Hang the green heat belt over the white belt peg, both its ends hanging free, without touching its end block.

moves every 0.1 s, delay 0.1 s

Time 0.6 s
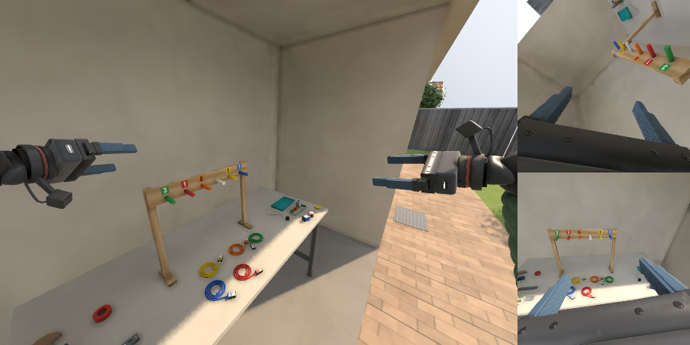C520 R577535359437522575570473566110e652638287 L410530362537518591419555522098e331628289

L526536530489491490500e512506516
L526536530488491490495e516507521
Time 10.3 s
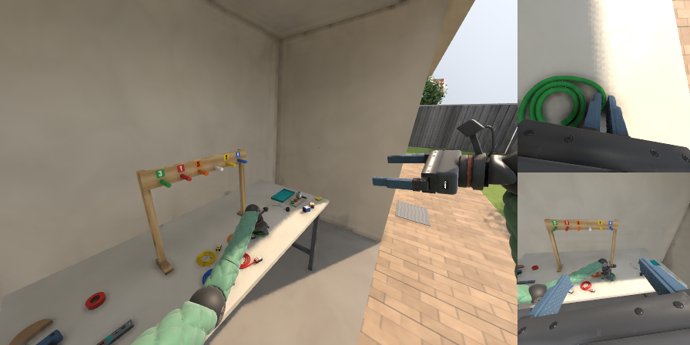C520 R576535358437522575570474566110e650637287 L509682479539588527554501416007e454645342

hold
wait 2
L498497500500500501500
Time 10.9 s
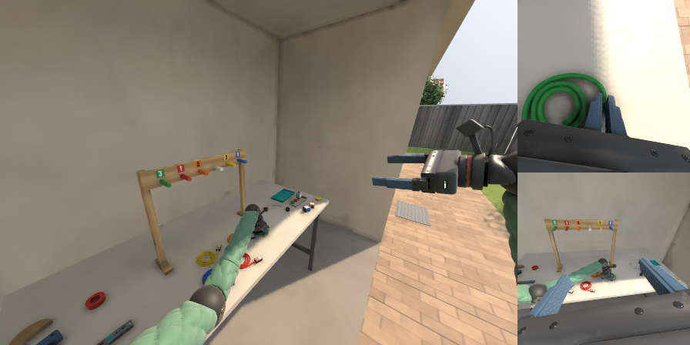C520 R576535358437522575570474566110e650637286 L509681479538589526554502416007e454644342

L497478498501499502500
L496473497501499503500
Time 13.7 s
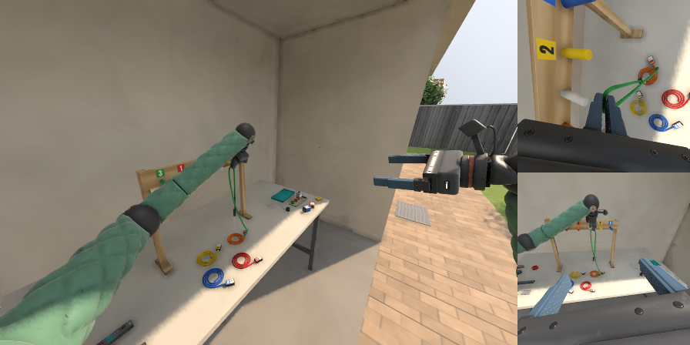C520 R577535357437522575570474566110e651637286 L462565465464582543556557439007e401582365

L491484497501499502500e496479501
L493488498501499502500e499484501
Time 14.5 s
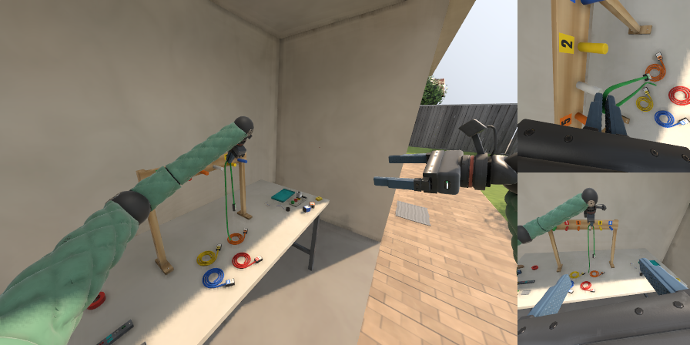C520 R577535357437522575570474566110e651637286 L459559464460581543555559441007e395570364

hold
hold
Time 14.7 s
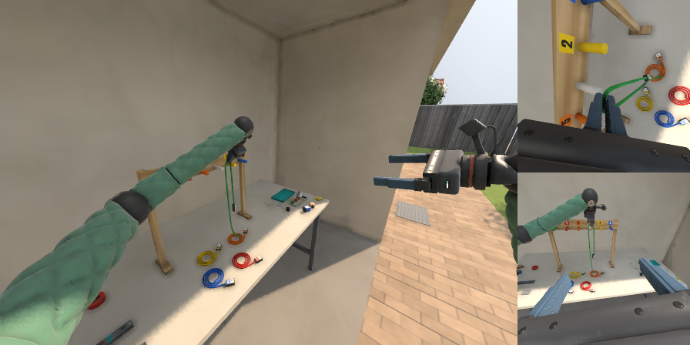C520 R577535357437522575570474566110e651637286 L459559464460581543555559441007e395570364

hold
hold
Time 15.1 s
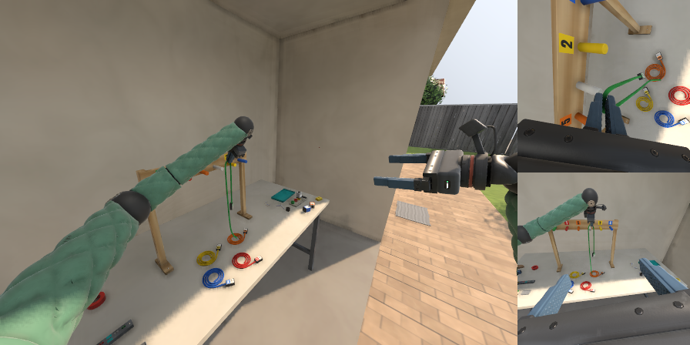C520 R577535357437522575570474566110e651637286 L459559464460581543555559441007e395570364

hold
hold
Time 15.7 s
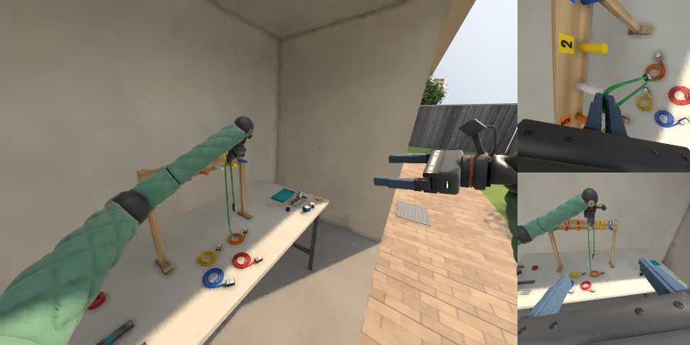C520 R577535357437522575570474566110e651637286 L459559464460581543555559441007e395570364

hold
hold
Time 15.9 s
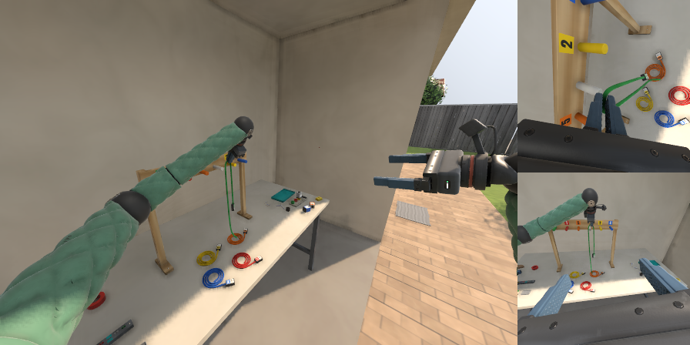C520 R577535357437522575570474566110e651637286 L459559464460581543555559441007e395570364

hold
hold
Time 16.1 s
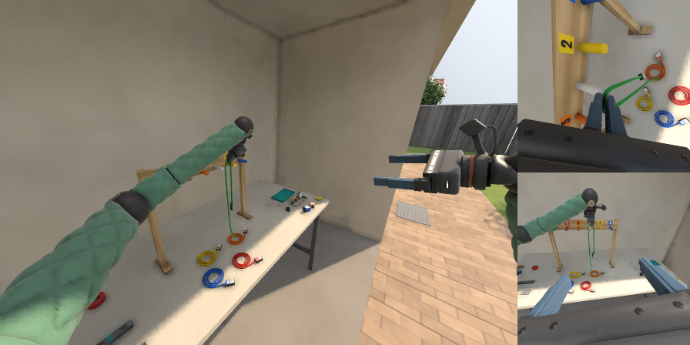C520 R577535357437522575570474566110e651637286 L459559464460581543555559441007e395570364

hold
hold
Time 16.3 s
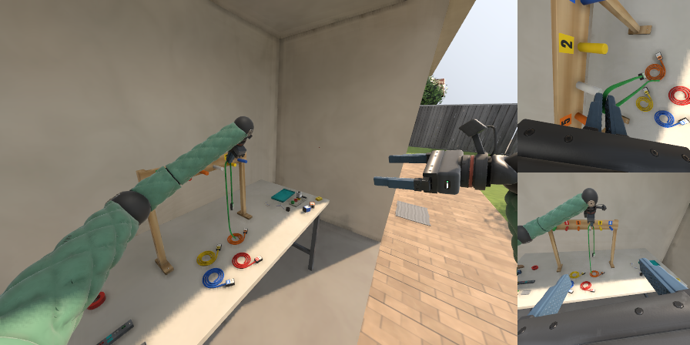C520 R577535357437522575570474566110e651637286 L459559464460581543555559441007e395570364

hold
hold
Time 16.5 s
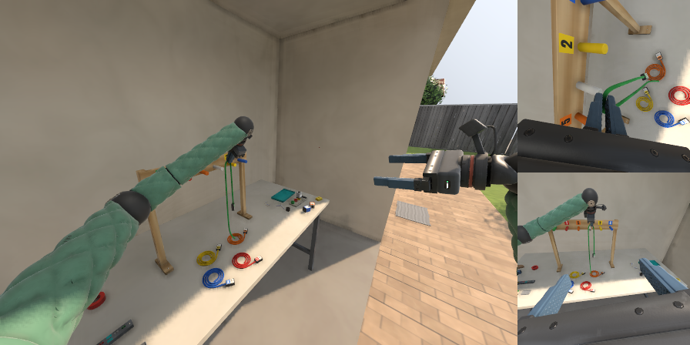C520 R577535357437522575570474566110e651637286 L459559464460581543555559441007e395570364

hold
hold
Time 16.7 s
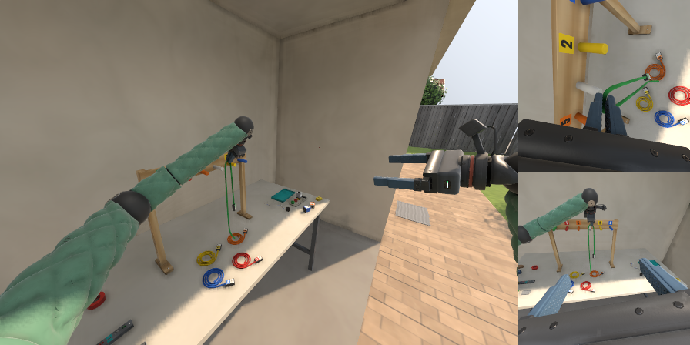C520 R577535357437522575570474566110e651637286 L459559464460581543555559441007e395570364

hold
hold
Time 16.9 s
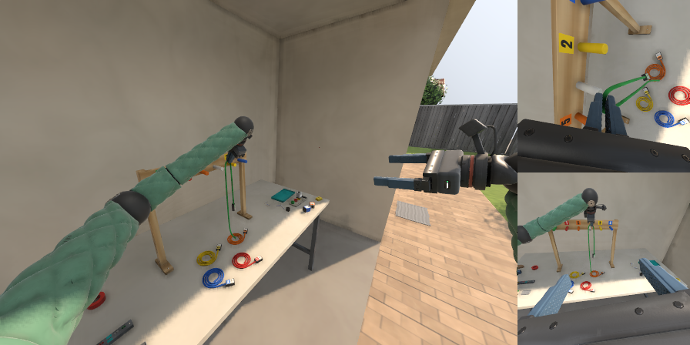C520 R577535357437522575570474566110e651637286 L459559464460581543555559441007e395570364

hold
hold
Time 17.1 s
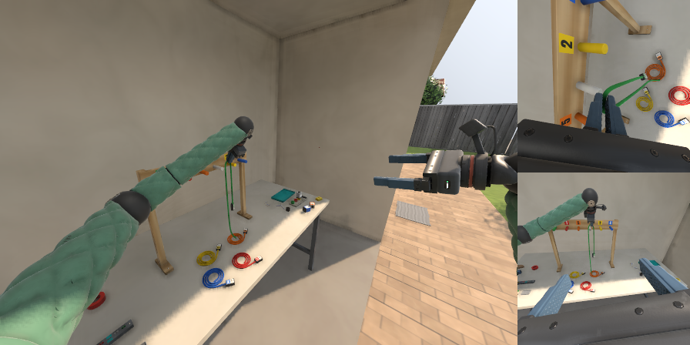C520 R577535357437522575570474566110e651637286 L459559464460581543555559441007e395570364

hold
hold
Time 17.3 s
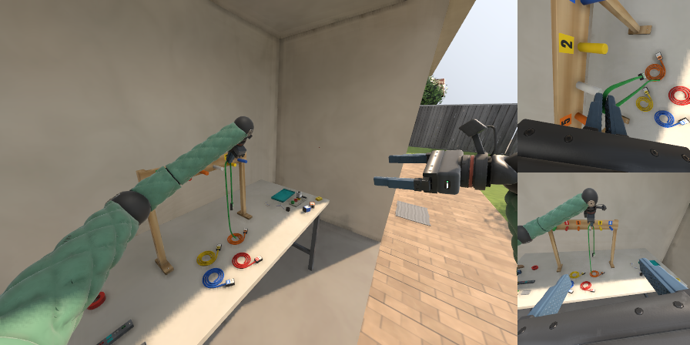C520 R577535357437522575570474566110e651637286 L459559464460581543555559441007e395570364

hold
hold
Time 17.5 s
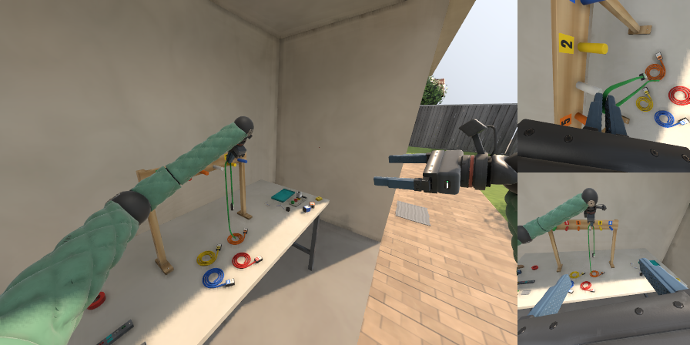C520 R577535357437522575570474566110e651637286 L459559464460581543555559441007e395570364

hold
hold
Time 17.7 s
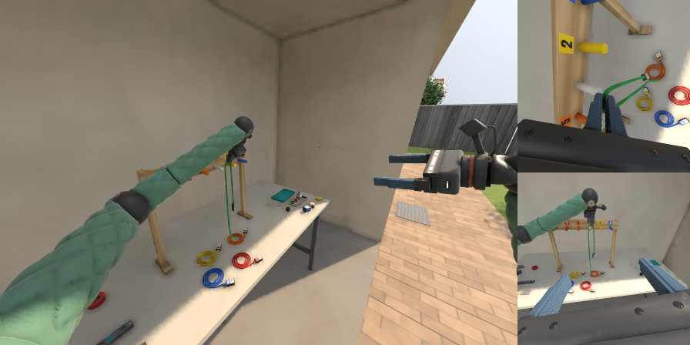C520 R577535357437522575570474566110e651637286 L459559464460581543555559441007e395570364

hold
L489500505501498501500e502495501
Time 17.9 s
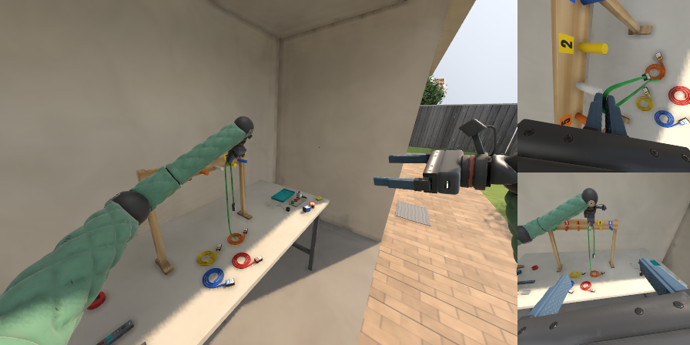C520 R577535357437522575570474566110e651637286 L459559464460581543555559441007e395570364

L479502512502495501500e496488499
L471503517502495501500e495487499
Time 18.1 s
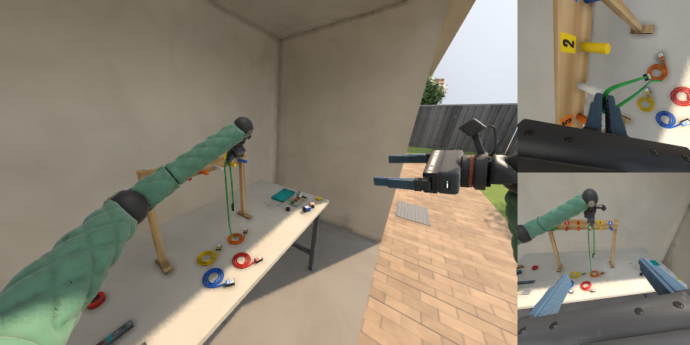C520 R577535357437522575570474566110e651637286 L456559465458580543555560442007e394569364

L470503519501497501500
L474503522501498501500
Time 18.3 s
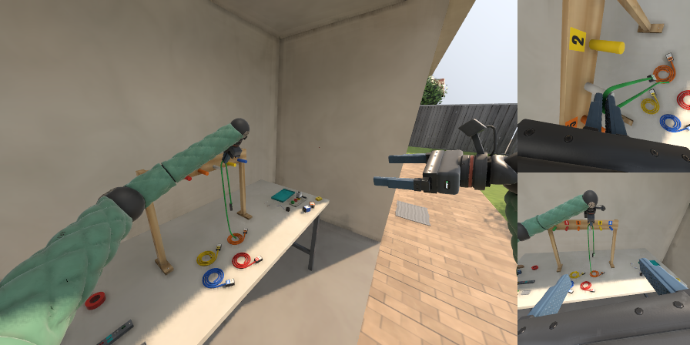C520 R577535357437522575570474566110e651637286 L450561470456579542557561445007e392566363

L482503523
L496505524
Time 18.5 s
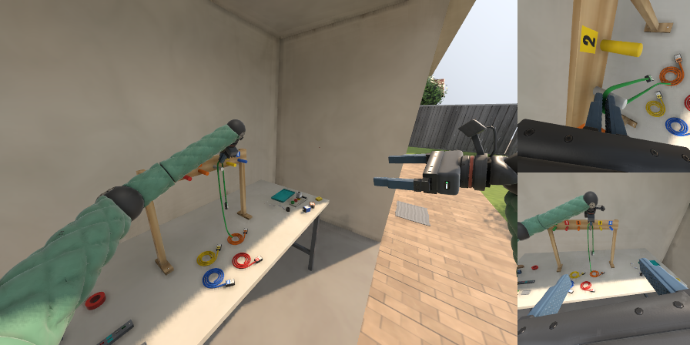C520 R577535357437522575570473566110e651637286 L446562475455579542558561446007e392565363

L508509523
L511517515
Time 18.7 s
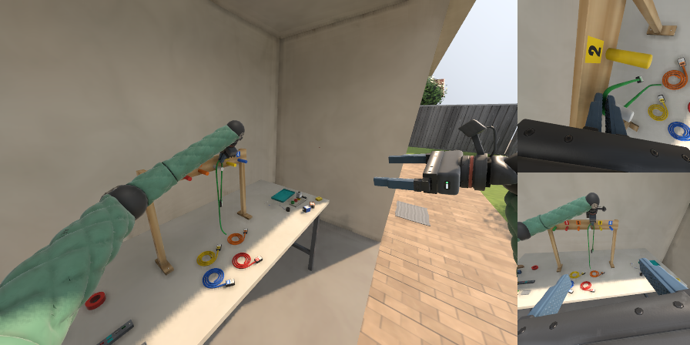C520 R577535357437522575570473566110e651637286 L446563480455579542558561446007e394565364

L507525507
R498498498 L500529500
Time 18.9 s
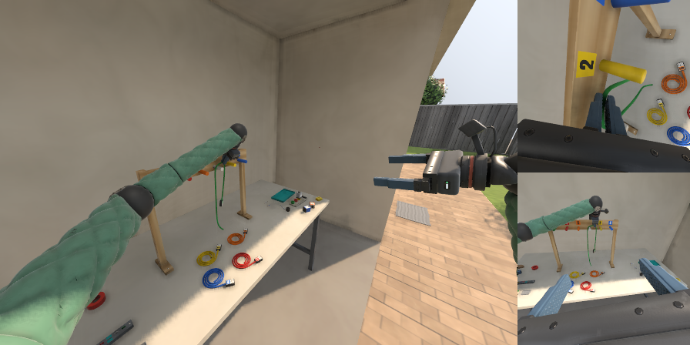C520 R577536357437522575570474566110e651637285 L448568483455579542557562446007e398565365

L497530497
L496526497
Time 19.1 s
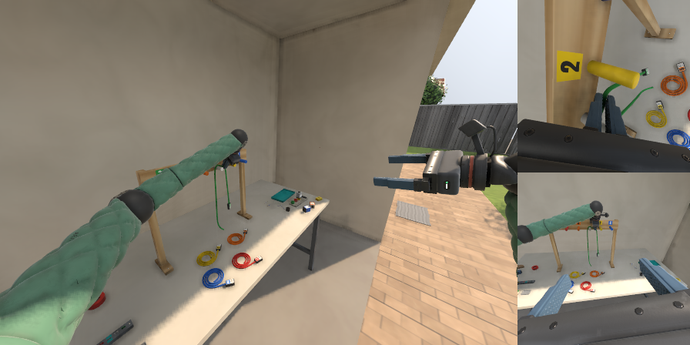C520 R577535357437522575570474566110e651637286 L448576483455579542557562446007e397571365

L497521497
L499511498
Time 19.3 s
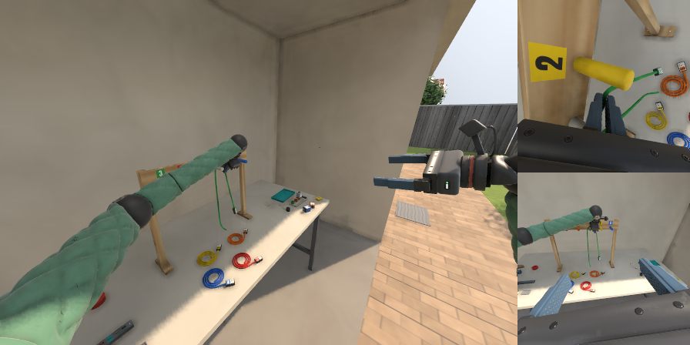C520 R577535357437522575570473566110e651637286 L448580483455579542557562446007e396573364

hold
L500499499
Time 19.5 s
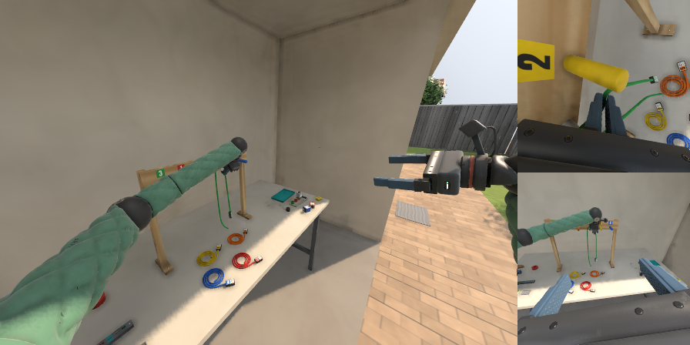C520 R577535357437522575570474566110e651637285 L448582483455579542557562446007e396575364

hold
hold
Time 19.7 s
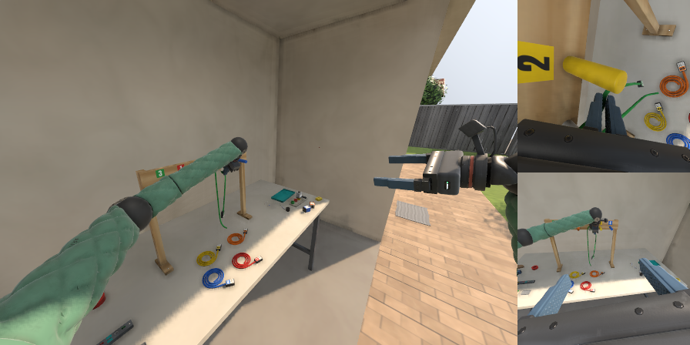C520 R577535357437522575570474566110e651637285 L448582483455579542557562446007e396575364

hold
hold
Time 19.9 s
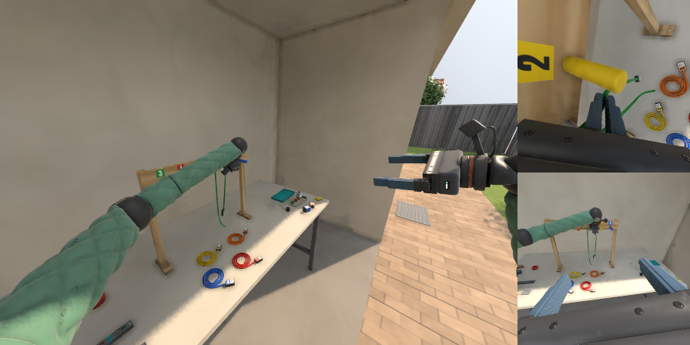C520 R577535357437522575570474566110e651637286 L448582483455579542557562446007e396575364

L498499499
hold
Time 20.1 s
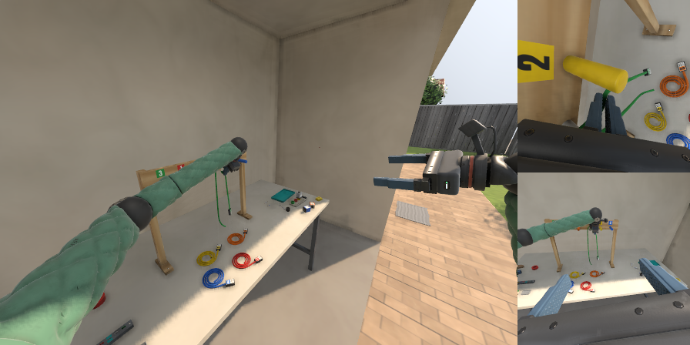C520 R577535357437522575570474566110e651637286 L448582483455579542557562446007e396575364

hold
hold
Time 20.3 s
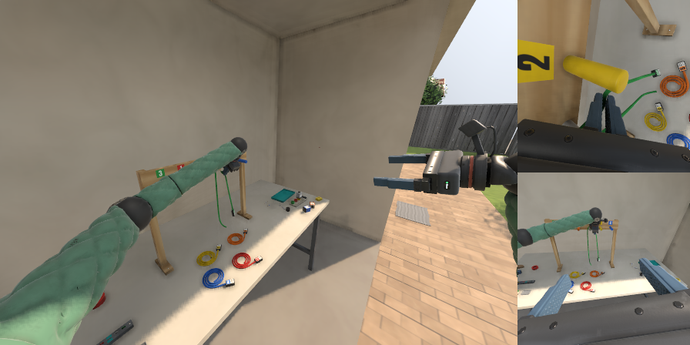C520 R577535357437522575570474566110e651637286 L447582483455579542557562446007e396575364

hold
hold
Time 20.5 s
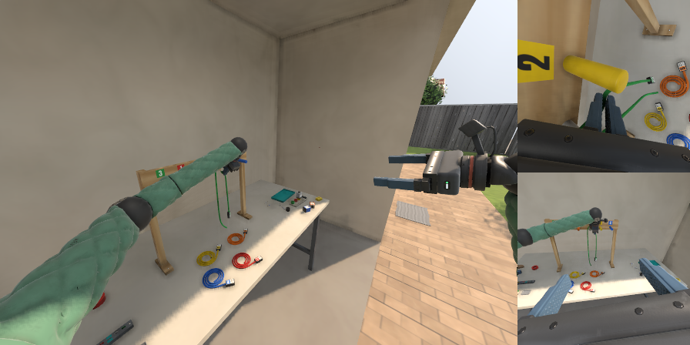C520 R577535357437522575570474566110e651637286 L447582483455579542557562446007e396575364

hold
hold
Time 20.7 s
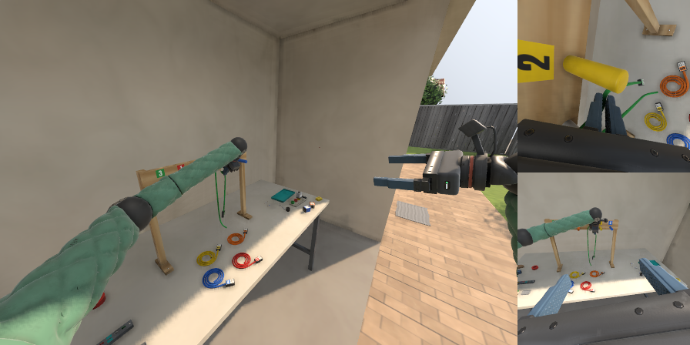C520 R577535357437522575570474566110e651637286 L447582483455579542557562446007e396575364

hold
hold
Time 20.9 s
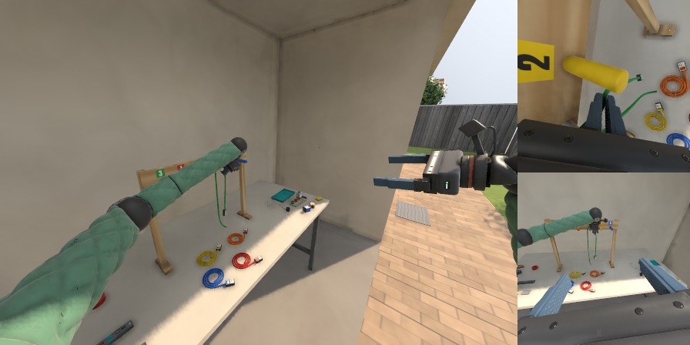C520 R577535357437522575570474566110e651637286 L447582483455579542557562446007e396575364

hold
L499498498500500499522
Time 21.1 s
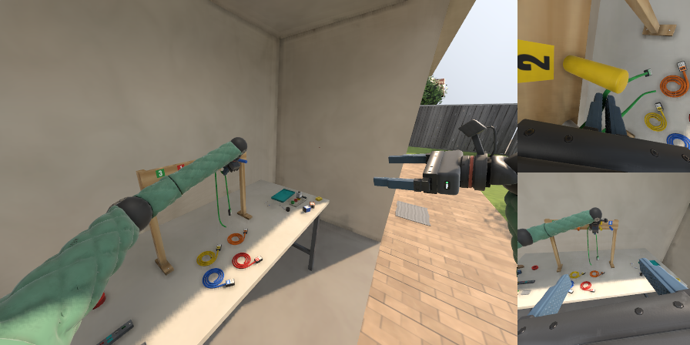C520 R577535357437522575570474566110e651637286 L447582483455579542557562446007e396575364

hold
hold
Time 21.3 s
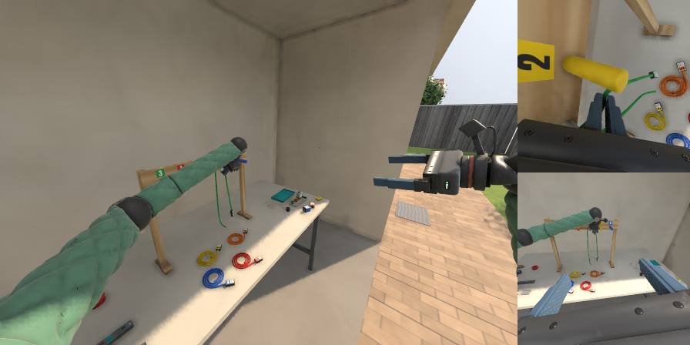C520 R577535357437522575570474566110e651637286 L448582483455579542558561446013e396575364

hold
L500496498500500500508
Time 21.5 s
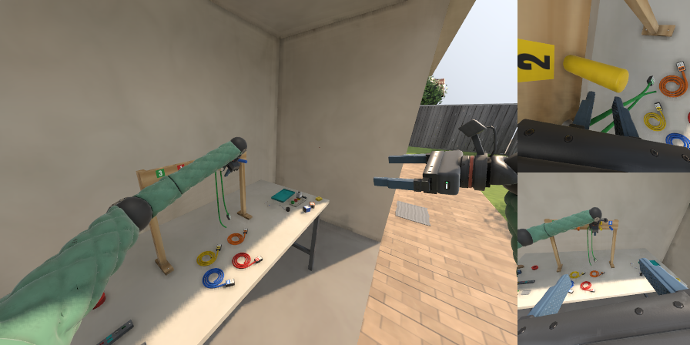C520 R577535357437522575570474566110e651637286 L448582483455579542558561446029e396575364

L505489494e510492504
L512482489500500500507e512492504
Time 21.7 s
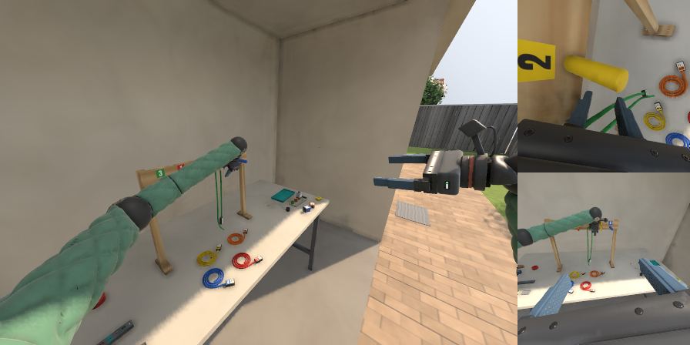C520 R577535357437522575570474566110e651637286 L448581482455579542558561446037e396575364

L520479483e515493505
L527483477500500500507
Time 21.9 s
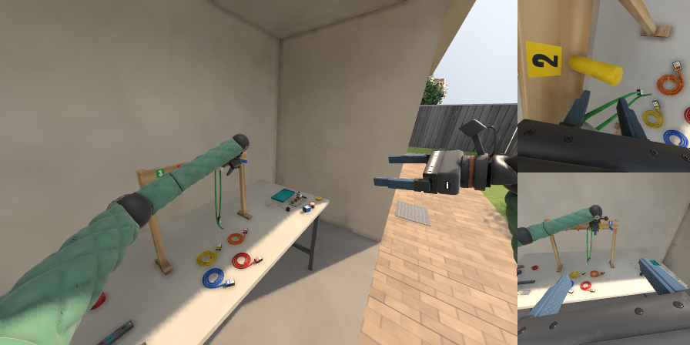C520 R577535357437522575570474566110e651637286 L451577480455579542558561446044e396572364

L535486470
L539489466500500500506
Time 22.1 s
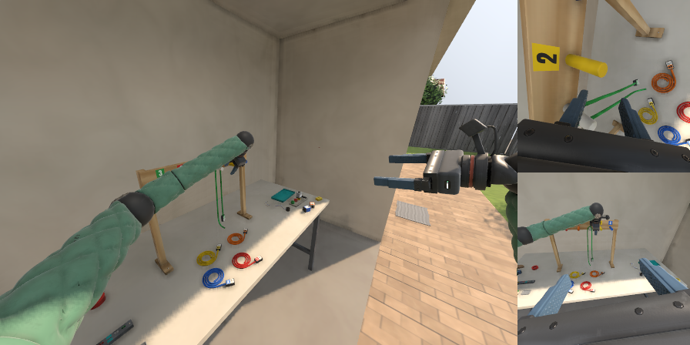C520 R577535357437522575570474566110e651637286 L458574475455579542557562446051e398571365

L538491467e518497505
L533492470500500500503e512485504
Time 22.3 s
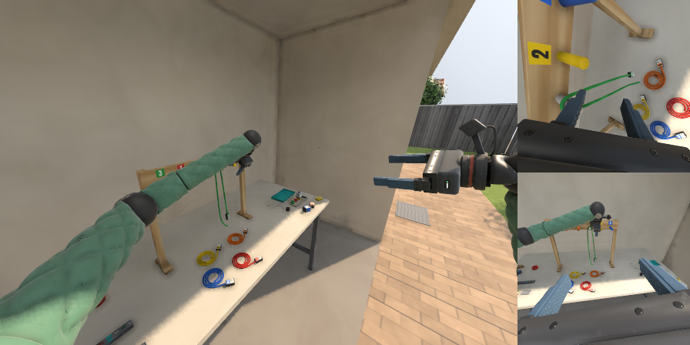C520 R577535357437522575570474566110e651637286 L469572466455579543557562446057e401571366

L523493478e508479503
L514495485e508482503
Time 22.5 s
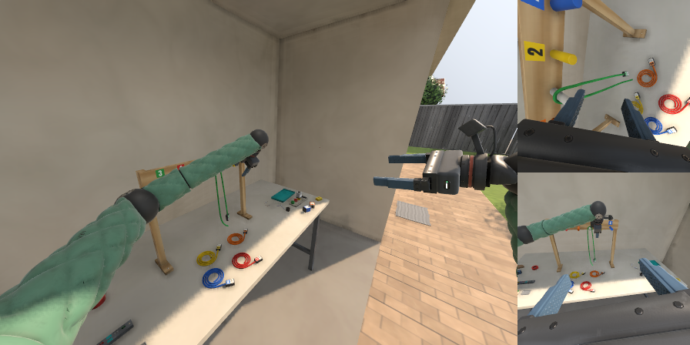C520 R577536357437522575570474566110e651637286 L474571461455578543557562446060e401567366

L506497492e507491502
hold
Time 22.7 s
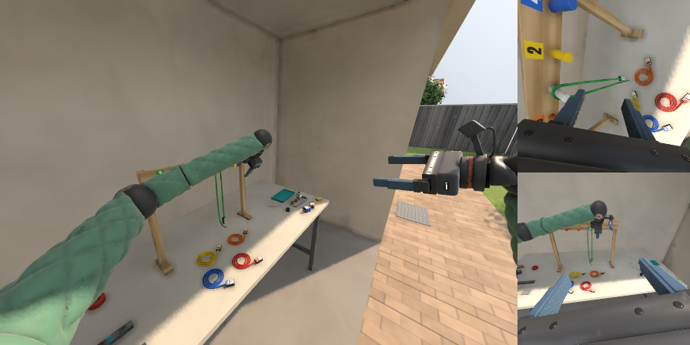C520 R577536357437522575570473566110e651637286 L476570460455578543557562446060e401564366

hold
hold
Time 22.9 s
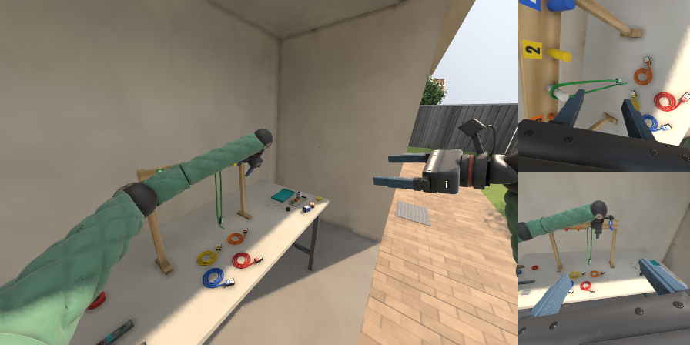C520 R577535357437522575570474566110e651637286 L476570460455578543557562446060e401563366

hold
hold
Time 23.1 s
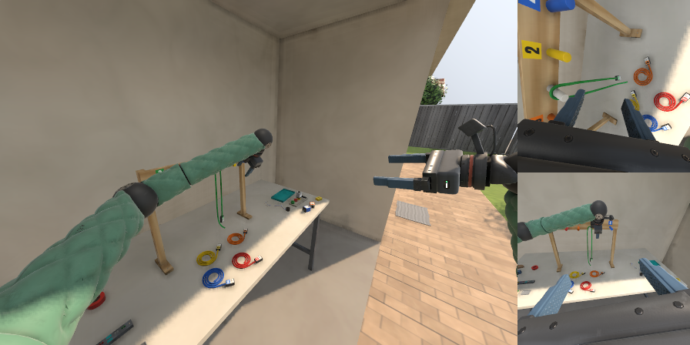C520 R577535357437522575570474566110e651637286 L476570459455579543557562446060e401563366

hold
hold
